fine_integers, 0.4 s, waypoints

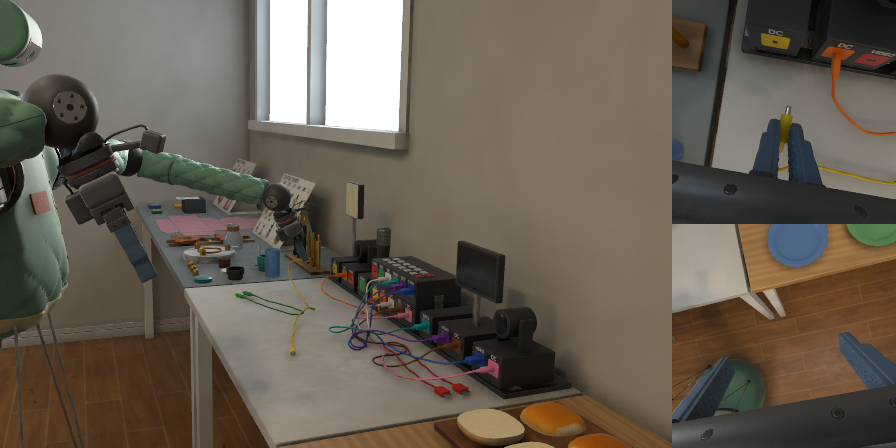R 394 -524 352, 41 8 -91, 20 -98 0, 110. L 749 612 97, 42 4 -91, 13 -99 1, 10. Base. Camera 498 -1392 549, 17 97 -17, 99 -17 2
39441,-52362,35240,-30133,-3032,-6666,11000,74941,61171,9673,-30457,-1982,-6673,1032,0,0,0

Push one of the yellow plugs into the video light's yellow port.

39476,-52335,35246,-30128,-3028,-6660,11000,79231,64445,5607,-30195,-2949,-6664,0,0,2,2
